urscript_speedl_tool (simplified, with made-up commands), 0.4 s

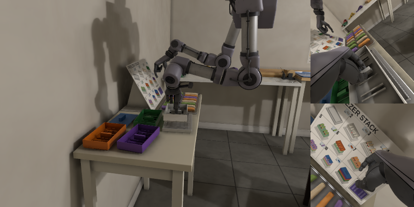R 34 291 1622, 0 100 0, -100 0 0, 16, tips 15 24 124, 22 68 126, 5 43 75, -11 40 66, -27 38 60. L 107 379 1157, 0 100 0, -15 0 -99, 7, tips 15 -36 124, 21 -58 126, 5 -58 125, -12 -42 56, -27 -39 52. Base. Camera 455, 0 29 96, 100 0 0

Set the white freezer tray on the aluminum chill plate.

right: speedl(in_tool([0.000, 0.000, 0.000, 0.00, 0.00, 0.00]), a=5)
right: rq_move(211)
right: set_thumb([0.000, 0.000, 0.000])
right: set_index([0.000, 0.000, 0.000])
right: set_middle([0.000, 0.000, 0.000])
right: set_ring([0.000, 0.000, 0.000])
right: set_little([0.000, 0.000, 0.000])
left: speedl(in_tool([-0.002, -0.018, 0.009, 0.00, 0.00, 0.00]), a=5)
left: rq_move(255)
left: set_thumb([0.000, 0.000, 0.000])
left: set_index([0.000, 0.000, 0.000])
left: set_middle([0.000, 0.000, 0.000])
left: set_ring([0.000, -0.003, -0.001])
left: set_little([-0.001, -0.002, -0.003])
set_base([0.000, 0.000, 0.000])
